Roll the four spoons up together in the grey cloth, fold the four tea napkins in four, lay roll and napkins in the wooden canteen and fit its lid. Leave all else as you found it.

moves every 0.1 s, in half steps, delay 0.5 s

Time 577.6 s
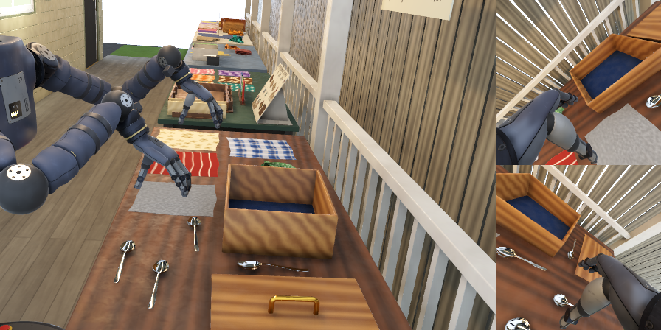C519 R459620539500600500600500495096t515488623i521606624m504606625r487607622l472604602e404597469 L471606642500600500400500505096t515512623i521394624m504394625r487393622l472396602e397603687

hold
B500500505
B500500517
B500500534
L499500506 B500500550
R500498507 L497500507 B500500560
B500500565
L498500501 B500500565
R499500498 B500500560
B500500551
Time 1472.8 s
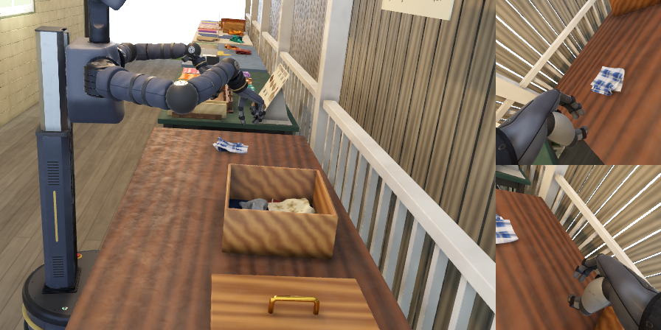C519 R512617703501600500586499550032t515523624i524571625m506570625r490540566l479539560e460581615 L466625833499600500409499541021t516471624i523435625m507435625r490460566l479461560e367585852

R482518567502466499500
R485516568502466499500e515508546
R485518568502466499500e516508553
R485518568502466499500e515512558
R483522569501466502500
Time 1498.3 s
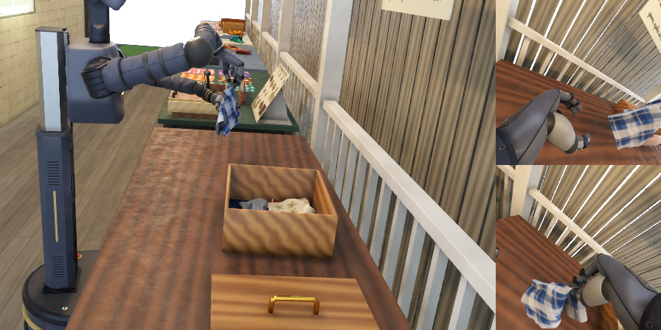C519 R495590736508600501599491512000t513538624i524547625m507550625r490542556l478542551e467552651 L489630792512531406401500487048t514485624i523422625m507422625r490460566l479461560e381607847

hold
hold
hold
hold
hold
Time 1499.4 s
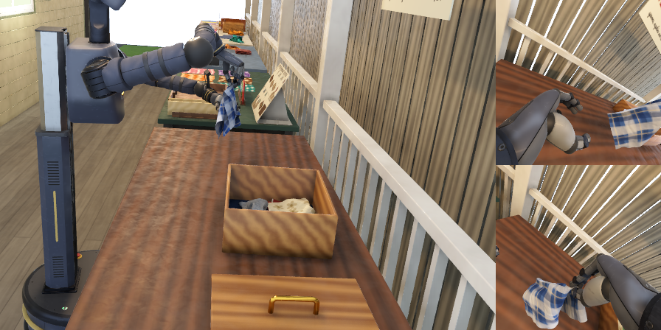C519 R495590736508600501599491512000t513538624i524547625m507550625r490542556l478542551e467552651 L489630792512531406401500487048t514485624i523422625m507422625r490460566l479461560e381607847

L522488469505520497500t500499500i500501500m500501500r499500500l500501500
L526488467505524497500t500493499i500504499m500504499r500500499l500500499
L526488464505524497500t499504501i500499501m500498501r500500502l500500501
L526488464505524497500r500500501l500500501
L527488466505524497500
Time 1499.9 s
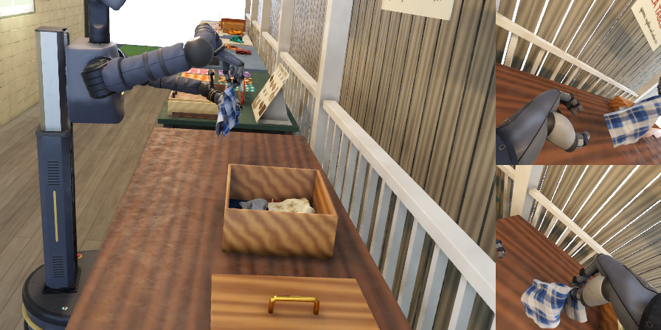C519 R495590736508600501599491512000t513538624i524547625m507550625r490542556l478542551e467552651 L491629788503532405400502497040t515481624i523425625m507426625r490460566l479461560e387610844

L527488466504524495500
L526488464502524496500
L526488464505524497500
L525488463505524497500e563478457
L520492459505524497500
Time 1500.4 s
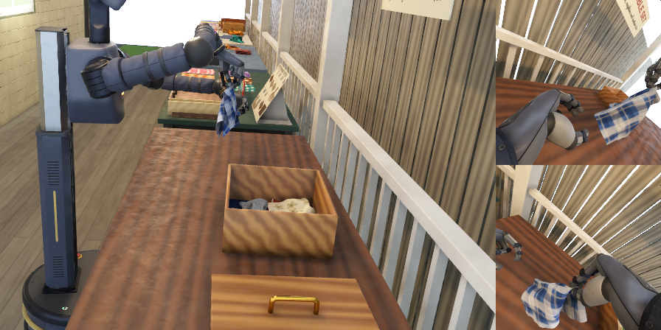C519 R495590736509600501599491512000t513538624i524547625m507550625r490542556l478542551e467552651 L498626779484536408402505519034t515477624i523428625m507428625r490460566l479461559e403611838

L513496453505522497500
L503504453503516498500
L493512459502510499500
L487516465
L483514470
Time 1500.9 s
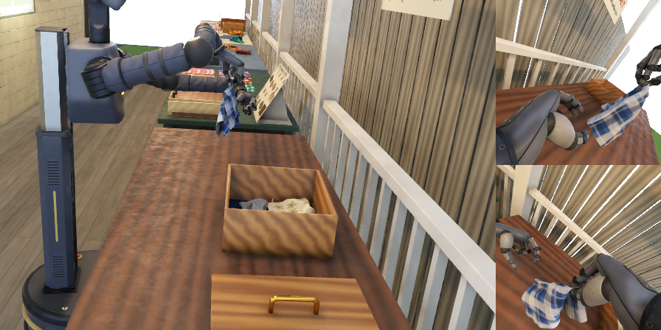C519 R495590736509600501599491512000t513538624i524547625m507550625r490542556l478542551e467552651 L504623769464540416410507542037t515479625i523427626m507427625r490460566l478461560e421609826

L485512476
L487510482
L492508486
L495506489
hold
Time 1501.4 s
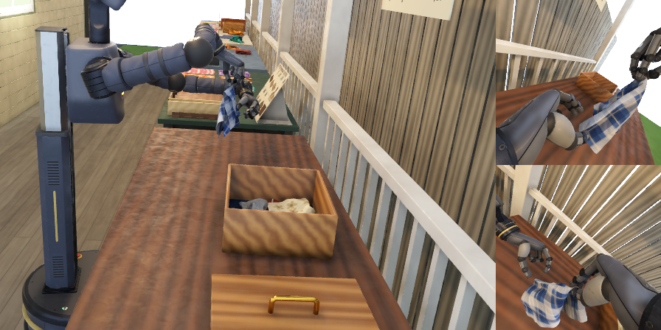C519 R495590736508600501599491512000t513538624i524547625m507550625r490542556l478542551e467552651 L504624758454543423416507554037t515479625i523427626m507427625r490460566l478461560e428609819

hold
hold
Lt500494500i500506500m500505500
hold
Li500506500m500505500
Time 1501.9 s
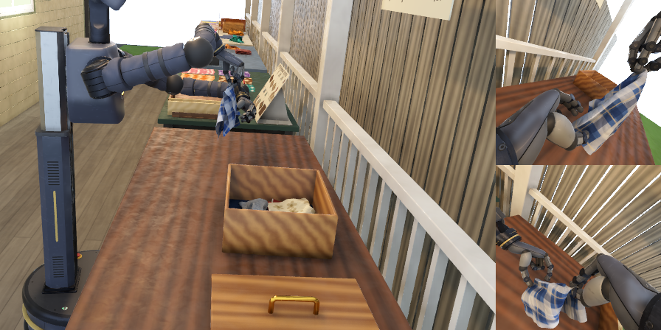C519 R495590736508600501599491512000t513538624i524547625m507550625r490542556l478542551e467552651 L501627753454543422416507554037t515479625i523427626m507427625r490460566l478461560e426612820

Lt500495500i500506500m500505500
Lt500495500i500506500m500505500
Li500507500m500505500
L499500498t500495500i500507500m500505500
Lt500495500i500507500m500505500
Lt500495500i500507500m500506500
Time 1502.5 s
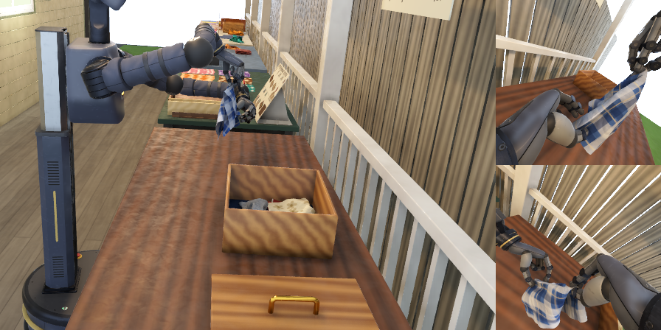C519 R495590736508600501599491512000t513538624i524547625m507550625r490542556l478542551e467552651 L501627753454543422416507554025t515473625i523434626m507432625r490460566l478461560e426612820

Lt500495500i500507499m500506500
Lt500495500i500507499m500506500
Lt500495500i500507499m500506500
Lt500494500m500506500
Lt500492499m500507499
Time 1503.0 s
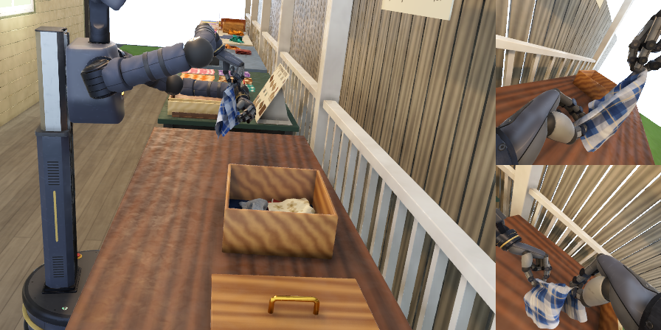C519 R495590736508600501599491512000t513538624i524547625m507550625r490542556l478542551e467552651 L501627753454543422416507554009t515466625i524444626m507440626r490460566l478461560e426612820

Lt500493499i499501500m500503499
Lt501488496i498505498m499505497r500500499l500500499
Lt502482493i497509497m498508495r500500497l501500497
Lt502478491i496512495m498511494
Li496511496r500500497
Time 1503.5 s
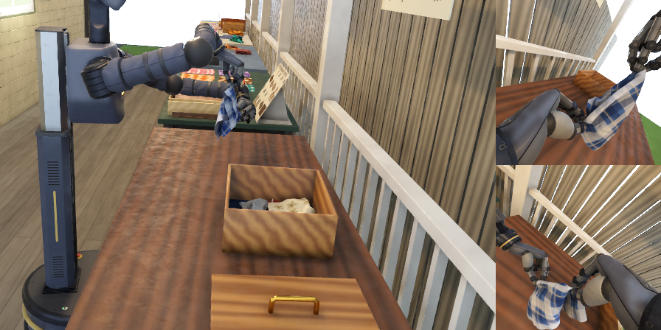C519 R495590736508600501599491512000t513538624i524547625m507550625r490542556l478542551e467552651 L501627753454543422416507554000t514463626i525450625m507447627r490460566l478461560e426612820

Lr500500497l501499497
hold
Lr500500497
Lr500500497l500500498
Ll500500498
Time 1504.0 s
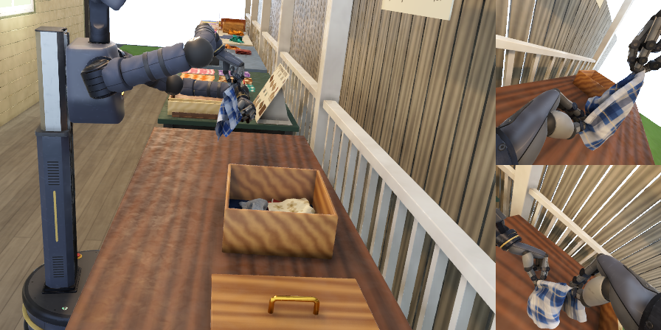C519 R495590736508600501599491512000t513538624i524547625m507550625r490542556l478542551e467552651 L501627753454543422416507554000t513461625i525450626m505448626r490460563l479461557e426612820

Lr500499497l500500498
Ll500499498
hold
Lr500499499
Lr499499499l500499499
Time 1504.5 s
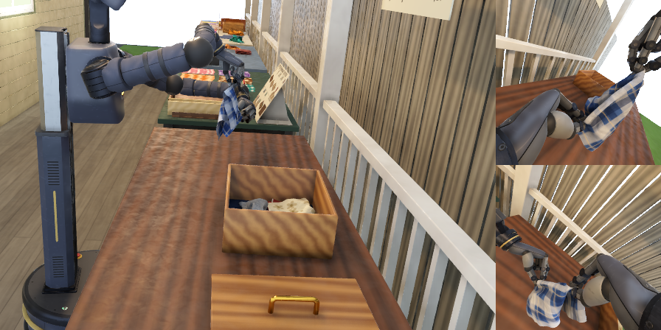C519 R495590736508600501599491512000t513538624i524547625m507550625r490542556l478542551e467552651 L501627753454543422416507554000t513461625i524450626m505448626r490460560l479460554e426612820

hold
Lr499498499
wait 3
R506504498 L502500506506496498500
R511508495503500500500 L504498512510490497500
R514510492504498499500 L506498515514488495500
R515512494504498499500 L509500516515486497500e487478524
R517514493504498502500 L509500516516486498500
R519514492504498502500 L507498517517486496500
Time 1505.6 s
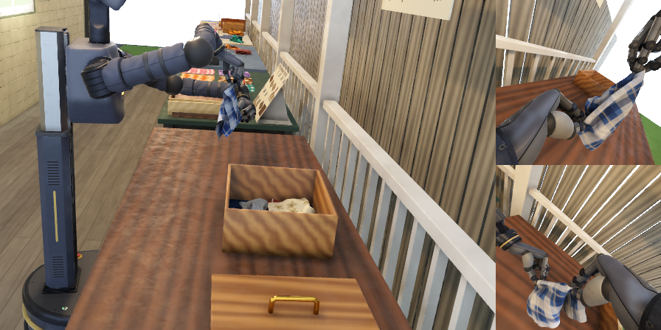C519 R495590736508600501599491512000t513538624i524547625m507550625r490542556l478542551e467552651 L501627753454543422416507554000t513461625i524450626m505448626r489457556l478458551e426612820

R520514493504498499500 L507498517517486496500
R517516493504498499500 L507496517518486497500
R517516493 L507496517518486497500
R519516492503500500500e499506488 L507494517517486496500
R520518493506498501500 L507494517515486497500
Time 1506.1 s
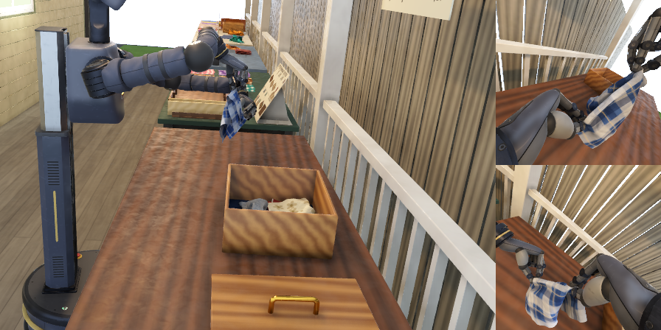C519 R499593734508600504599491513000t513538624i524547625m507550625r490542556l478542551e468555648 L503628757464554424411503545000t513461625i524450626m505448626r489457556l478458551e423607825

R518518494506498501500 L506494515515486497500
R518520494506498501500 L508494514517486496500
R518518494 L508492514518484497500
R518520494503498500500 L506492515518484497500
R519520496504498499500 L505492514517486496500
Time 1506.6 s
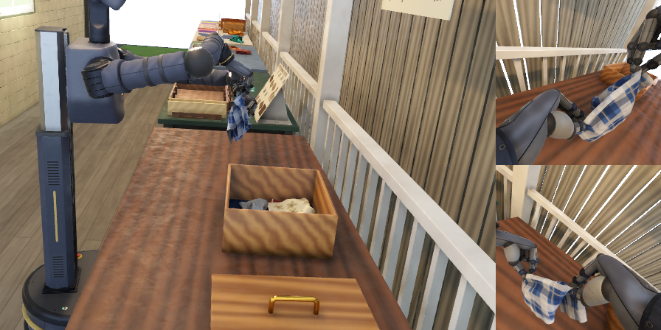C519 R504598733508599508599491514000t513538624i524547625m507550625r490542556l478542551e469559644 L506627762476567430405500532000t513461625i524450626m505448626r489457556l478458551e420601831

R519522496506500501500 L507492513517486496500
R519522496506500501500 L508490511518486497500
R520520498504498499500 L507490510516486498500e504468502
R519522499503498500500 L507492510515486497500
R517522500503498500500 L507490510517486496500
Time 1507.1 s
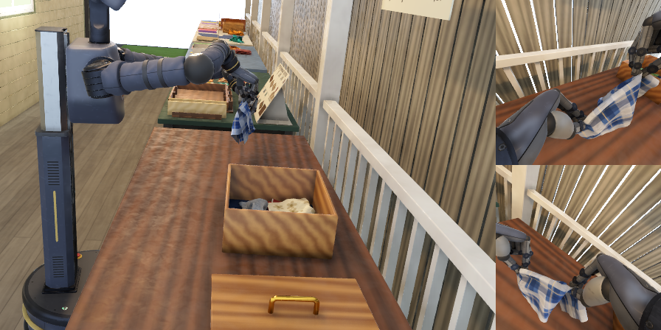C519 R510603731507599512598491516000t513538624i524547625m507550625r490542556l478542551e469564641 L508626766488578439402499518000t513461625i524450626m505448626r489457556l478458551e418595834

R517522500504498499500 L507490507518486497500
R519522499506498501500 L509492506518486497500
R518520502506498501500 L509492506517486496500
R517520503e502510503 L509492506517486496500
R517522503503498500500e501506502 L509492506515486497500
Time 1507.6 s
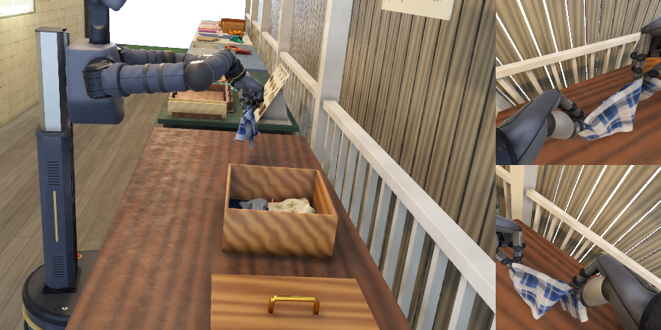C519 R515610731506598516598491517000t513538624i524547625m507550625r490542556l478542551e469569639 L511624770499587451400501505000t513461625i524450626m505448626r489457556l478458551e417587835

R515520504504498499500 L506494505516486498500
R514518502504500499500 L507494503516488498500
R513514501503500500500 L507494503512490496500
R510510503503498500500 L504496502509492499500
R504506502 L501498502504496499500
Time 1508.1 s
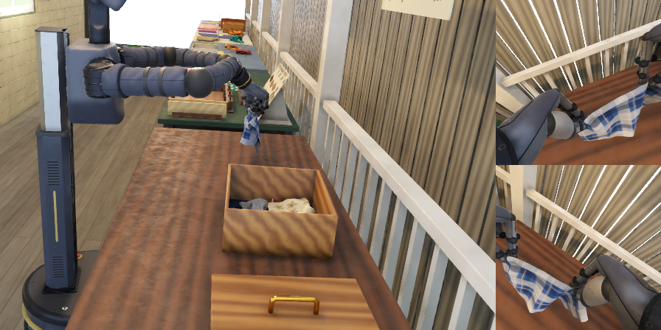C519 R520615731505598520598491518000t513538624i524547625m507550625r490542556l478542551e470573639 L513622772507593464400504493000t513461625i524451625m505448626r489457556l478458551e419582834

L501498502502498499500
R500500500 L500500500
hold
hold
hold
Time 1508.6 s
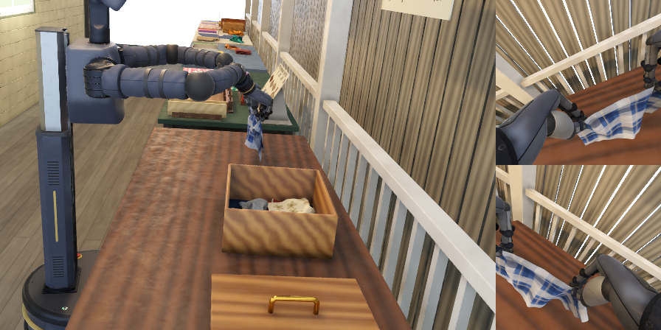C519 R524620732504597524598491519000t513538624i524547625m507550625r490542556l478542551e470576639 L516620774513597479402509481000t513461625i524451625m505448626r489457556l478458551e423579832

hold
hold
hold
hold
hold
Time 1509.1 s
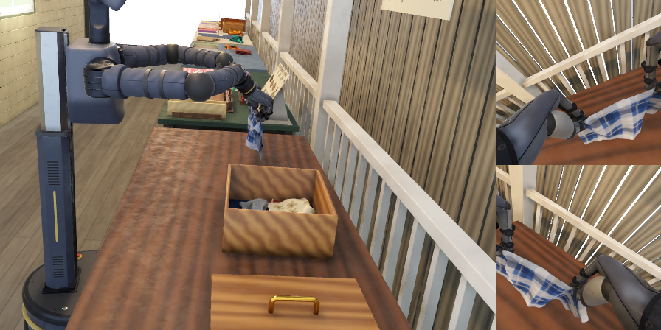C519 R524620732504597524598491519000t513538624i524547625m507550625r490542556l478542551e470576639 L516620774513597480402509480000t513461625i524451625m505448626r489457556l478458551e423579831

hold
hold
hold
hold
hold
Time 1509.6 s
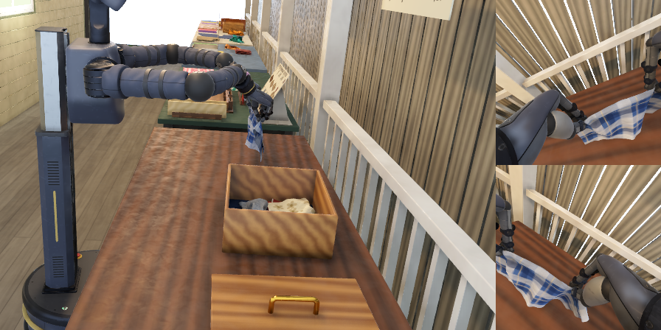C519 R524620732504597524598491519000t513538624i524547625m507550625r490542556l478542551e470576639 L516620774513597480402509481000t513461625i524451625m505448626r489457556l478458551e423579831

R504504499 L504504502502500499500
R510508500500500497500 L508510501500500497500
R514514502501500494500 L514516502502500496500
R517518503500500493500 L518518504503500493500
R520518503500500493500 L521520505503500493500
R521520502501500492500 L519522506503500493500
R518524502500500490500 L518524504503500490500
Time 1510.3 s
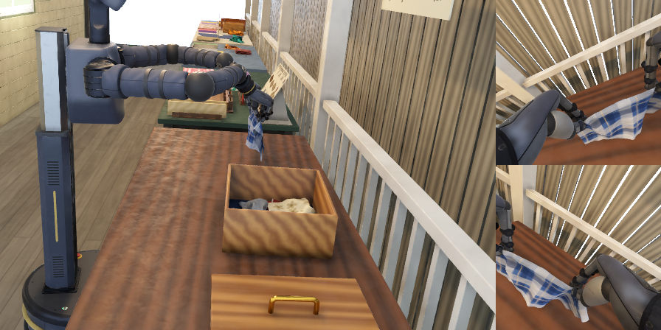C519 R524621732505597524598491519000t513538624i524547625m507550625r490542556l478542551e470576639 L516620774513597480402510481000t513461625i524451625m505448626r489457556l478458551e423580831

R516528501502500489500 L515528504503500488500
R506530501502502486500 L504530502503500488500
R493532497502502486500 L493532500503500488500
R485530496502500486500 L484530499502500486500e484520512
R479526495503500488500 L479526495502500486500
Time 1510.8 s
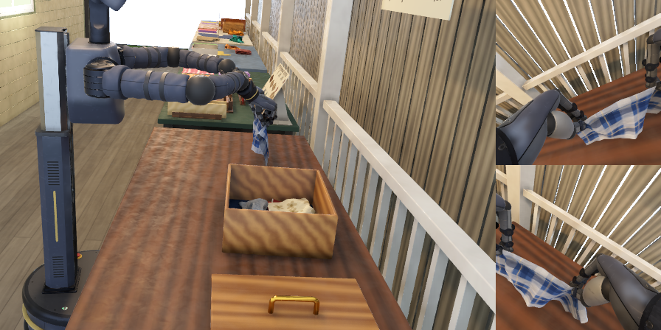C519 R530626733511596524597484519000t513538624i524547625m507550625r490542556l478542551e471580641 L521626776519597482403515481000t513461625i524451625m505448626r489457556l478458551e424583830

R475524493502500489500 L475524496502500489500
R474524494502500489500e494520485 L474524494502500489500
R472522495503500490500e494516485 L472522495501500492500
R471520494501500492500 L471520494501500492500
R471518494501500494500 L471518494501500492500
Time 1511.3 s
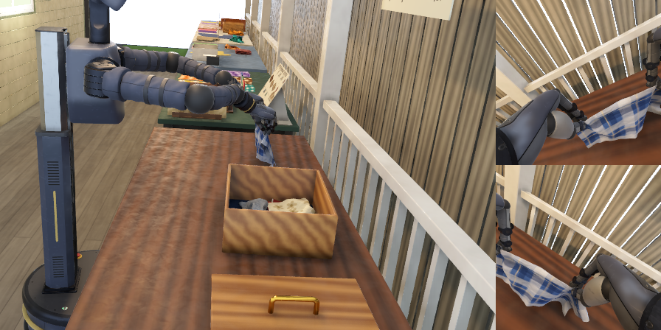C519 R531634733523594525594472518000t513538624i524547625m507550625r490542556l478542551e470587640 L522634776530594485406527482000t513461625i524451625m505448626r489457556l478458551e422589831

R469518495501500494500 L469516495501500494500
R468516493501500494500 L469516495501500494500
R470516492501500494500 L469516495501500494500
R471516494501500494500 L469516495501500494500
R471518494501500494500 L471516494501500494500
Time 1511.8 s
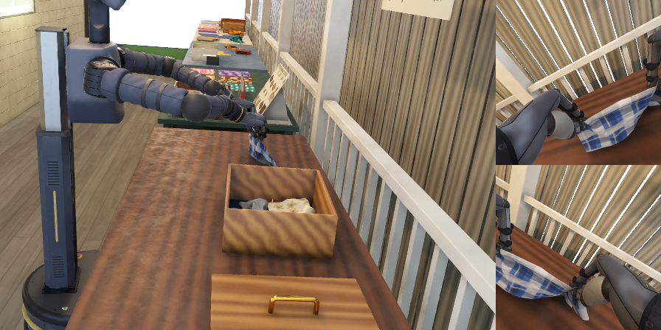C519 R524640732532591527591463518000t513538624i524547625m507550625r490542556l478542551e469592636 L515640775539591487409537482000t513461625i524451625m505448626r489457556l478458551e417596834

R469518495501500494500e494512492 L471518494501500494500e486510508
R470518492501500494500 L469518495501500494500
R471516494 L469518495
R471518494500500497500 L471518494500500497500
R471518494 L471518494
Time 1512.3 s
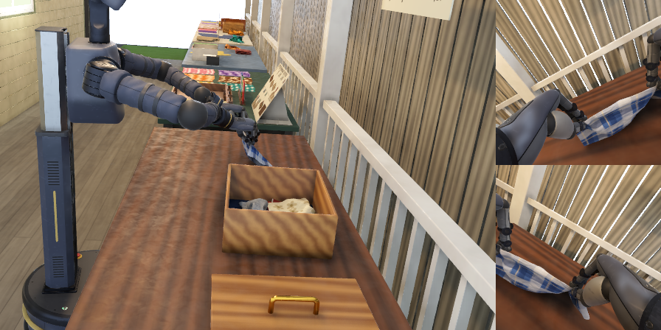C519 R515645730537589528589458517000t513538624i524547625m507550625r490542556l478542551e467598633 L507645773545589488411543483000t513461625i524451625m505448626r489457556l478458551e412601837

R471518494500498497500 L471518494500500497500
R471518494 L471518494
R471518494500500497500e495512496 L471518494500500497500
R471518494e496512501 L472518495
R472518495500500497500e494514499 L470518497502500499500
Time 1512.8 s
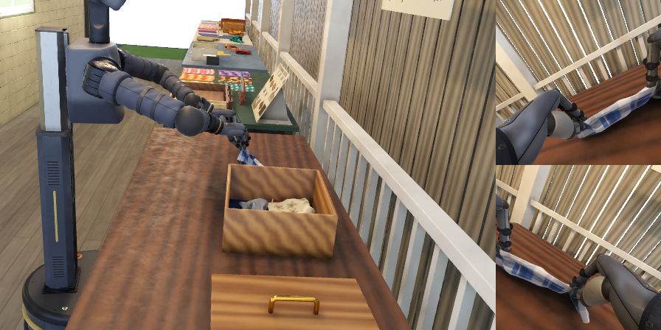C519 R507649728541587529587454517000t513538624i524547625m507550625r490542556l478542551e465603631 L499650772549587488413547483000t513461625i524451625m505448626r489457556l478458551e407605838

R472518495 L469518495502500499500
R471518494 L471518494
R471518494 L474520494
R473520493 L474520494
R474520494 L472520495e490506503
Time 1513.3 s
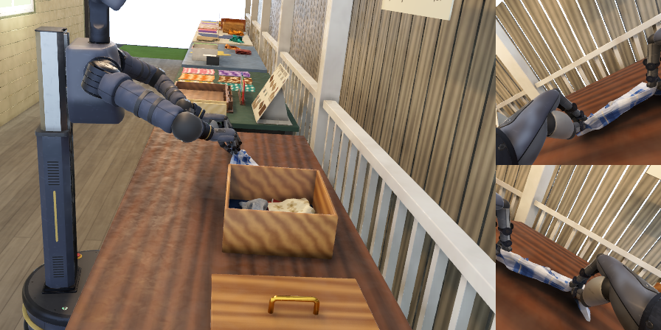C519 R499655727542586530586452517000t513538624i524547625m507550625r490542556l478542551e463607629 L491655770551585489414549483000t513461625i524451625m505448626r489457556l478458551e403609839

R475518496 L475516496e491504501
R478514496 L479514495e491506501
R482512496 L480514497e491508501
R488510497 L486510498e493508500
R490506497 L490506497e496504501
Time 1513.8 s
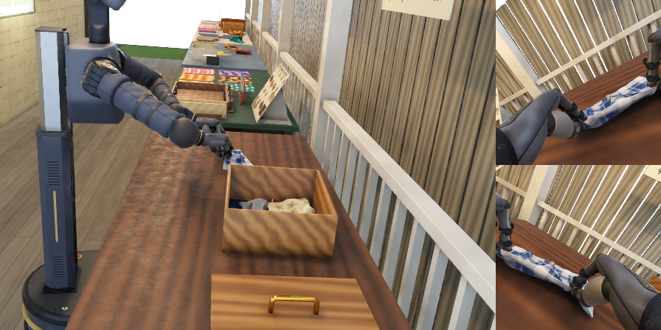C519 R491660725543585530585451517000t513538624i524547625m507550625r490542556l478542551e461612629 L483660768551585489415549483000t513461625i524451625m505448626r489457556l478458551e399613839

R494504499 L494502499e498500501
R497502500
hold
hold
Lm500510495
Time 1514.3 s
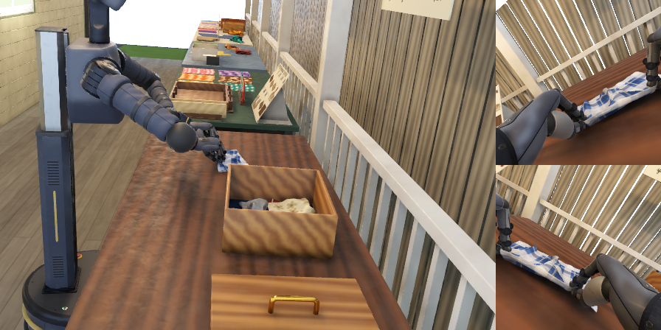C519 R486664724543585530585451517000t513538624i524547625m507550625r490542556l478542551e459615629 L477664767551585489415549483000t513461625i524451625m505448626r489457556l478458551e397614839

Lt503487495i499503498m501504497r500501502l500501501
Lt502501499i500491501m501493499r500502506l501501503
Lt502512499i500488499m501485499l501502507
Lt501515500i500482501m500484500r500501508l501501505
Li500487499
Lt500505500i500493500m500496500r501501503l500500502
Lr500500501
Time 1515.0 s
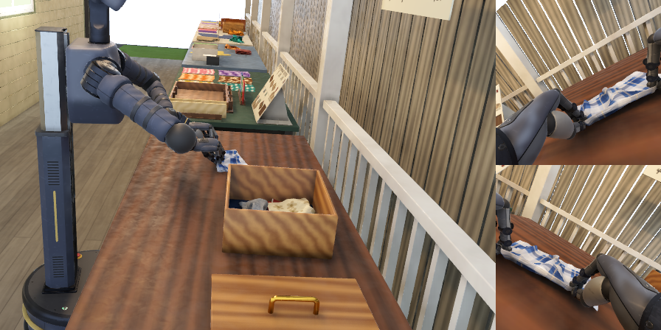C519 R485664724543585530585451517000t513538624i524547625m507550625r490542556l478542551e459616629 L476664767551585489415549483000t513461625i524450626m506448626r490457556l478458551e397615839

Lm500501500r500500501l500500502
Li500501500
Ll500501501
hold
hold
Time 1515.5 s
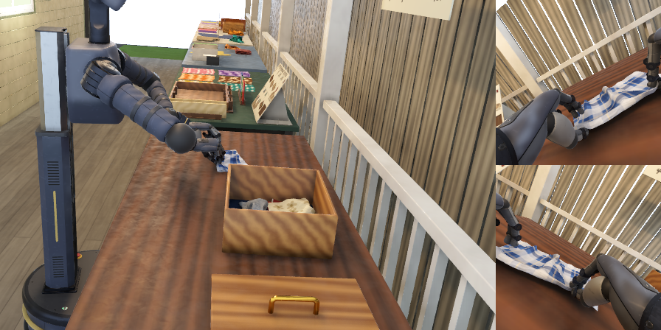C519 R485664724543585530585451517000t513538624i524547625m507550625r490542556l478542551e459616629 L476664767551585489415549483027t515474624i524432625m506432625r490460565l479460557e397614839

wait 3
L497494500
L496488501
L492480503501500502500
L490476503502500506500
L491470501503504508500
L494466502504508509500
L505468504508516514500
L515472504510524515500
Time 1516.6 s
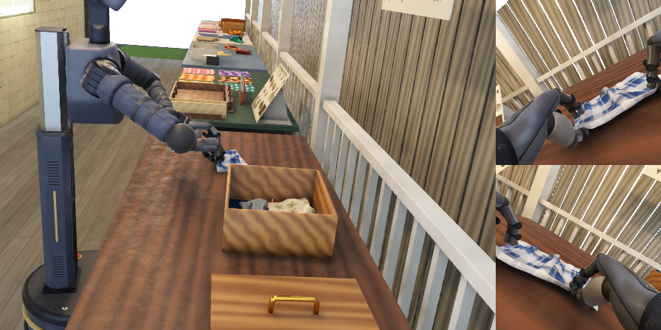C519 R485664724543585530585451517000t513538624i524547625m507550625r490542556l478542551e459616629 L476663767551585489415549483026t515474624i524433625m506433625r490460566l478461559e397614840

L520478503510528515500e507448513
L521482502509528513500e511448509
L522484504509528513500e512454506
L521486502509528513500
L523488501509528513500
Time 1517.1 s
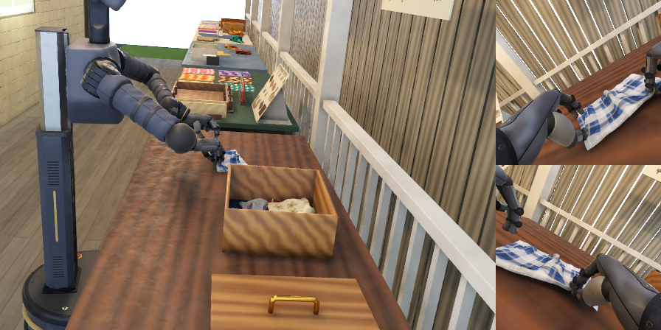C519 R485664724543585530585451517000t513538624i524547625m507550625r490542556l478542551e459616629 L474655768543590490410542491026t515474624i524433625m506433625r490460566l478461559e396607843

L523490501509530513500
L522494499510530510500
L522496499509530509500
L522498499509530509500
L519500499507532507500
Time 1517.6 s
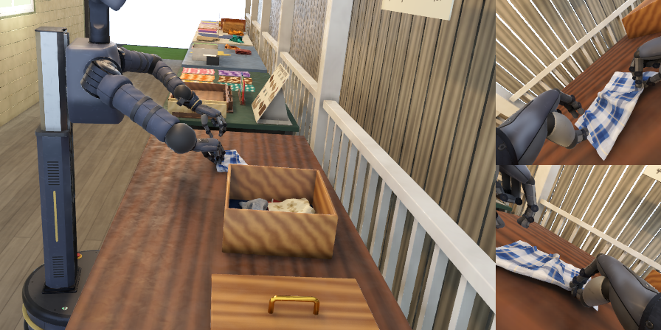C519 R485664724543585530585451517000t513538624i524547625m507550625r490542556l478542551e459616629 L480650769528595489407530520026t515474624i524433625m506433625r490460566l478461559e399594845

L519502499506532508500
L520502500507530507500e535456477
L519504499506532505500e533470477
Re502498503 L518506497505532504500
L518508497505532504500
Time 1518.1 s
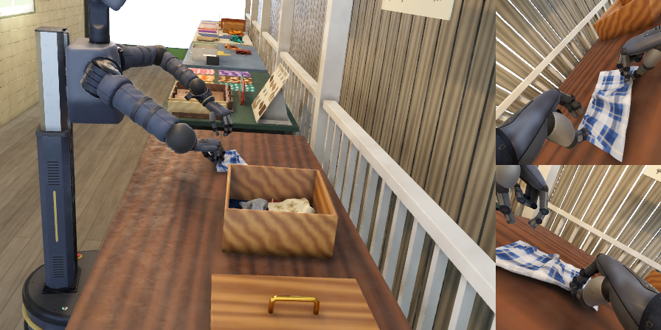C519 R485664724543585530585451517000t513538624i524547625m507550625r490542556l478542551e459616629 L486649769516598492414518548026t515474624i524433625m506433625r490460566l478461559e406583843

L516510498505534504500
L515512497505534504500
L515512497505532504500
L515512497504532502500
L516510498504532502500
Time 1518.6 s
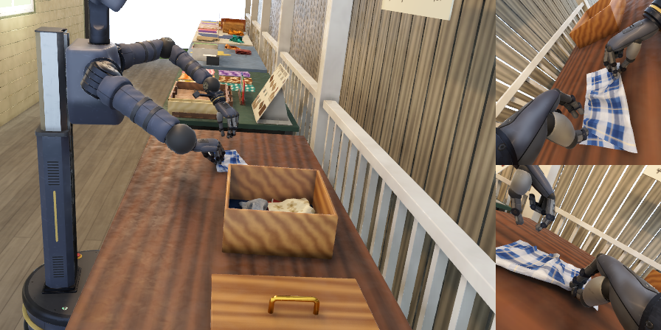C519 R485664724543585530585451517000t513538624i524547625m507550625r490542556l478542551e459616629 L491650769508599494432510572026t515474624i524433625m506433625r490460566l478461559e415575837

L516508498504530502500
L515508497504528502500
L510508497504522502500
L509506499503516500500e522502479
L503504500501510502500
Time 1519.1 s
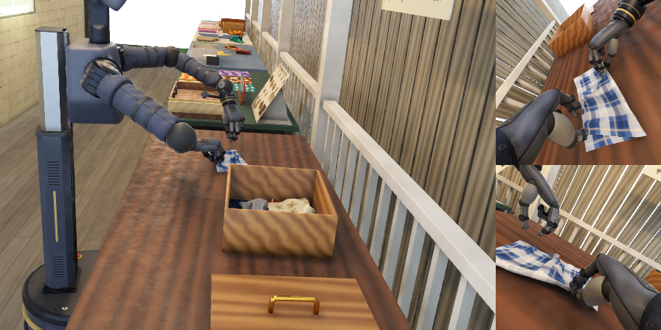C519 R485664724543585530585451517000t513538624i524547625m507550625r490542556l478542551e459615629 L495653768503600497455504589026t515474624i524433625m506433625r490460566l478461559e421584832

L500500500
hold
hold
L500504503504498499500
L499512508510498500500
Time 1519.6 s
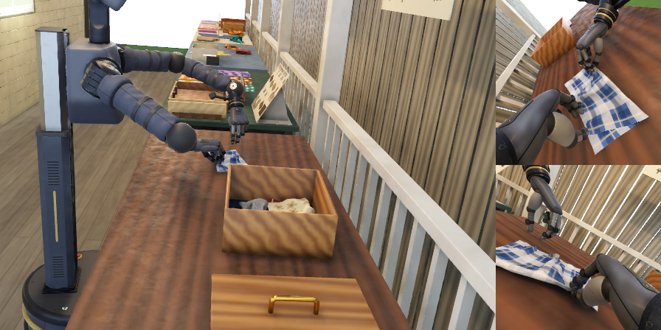C519 R485664724543585530585451517000t513538624i524547625m507550625r490542556l478542551e459615629 L499655768501600500480501598026t515474624i524433625m506433625r490460566l478461559e428588826

L495516511512500503500
L494520512515500504500
L497524512515498504500
L497526510512498503500
L497526507508500501500
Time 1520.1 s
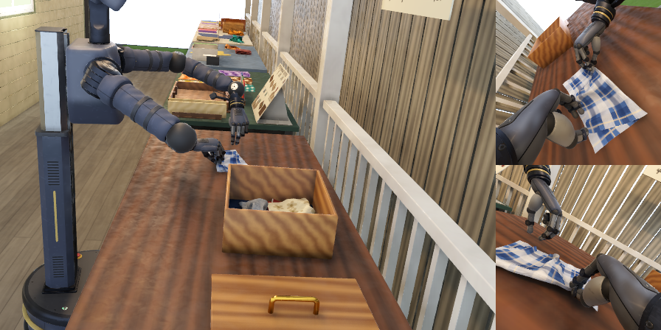C519 R485664724543585530585451517000t513538624i524547625m507550625r490542556l478542551e459615629 L499656768501600502481498598026t515474624i524433625m506433625r490460566l478461559e429587825

L500524503
L498518501
L500512500
L500506500
hold
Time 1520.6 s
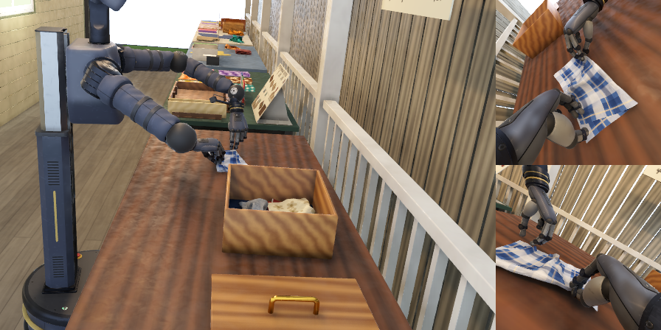C519 R485664724543585530585451517000t513538624i524547625m507550625r490542556l478542551e459615629 L498663772497599515480485597026t515474624i524433625m506433625r490460566l478461559e431587823

hold
hold
L500502500
L500504500
L500506500
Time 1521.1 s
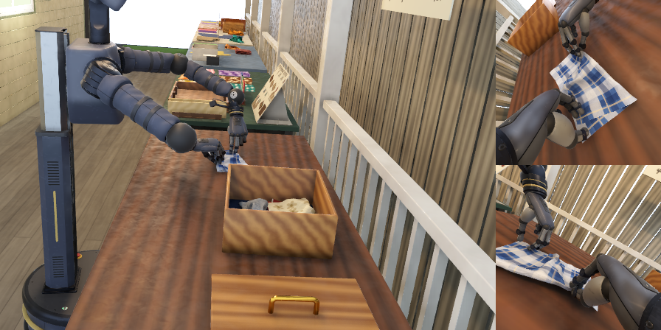C519 R485664724543585530585451517000t513538624i524547625m507550625r490542556l478542551e459615629 L498666772497599515481484597026t515474624i524433625m506433625r490460566l478461559e431589822

L500506500
hold
L498506501
Li500498501
Lm500499501
Li500497501
hold
Lm500498501
Li500496501
L500506503
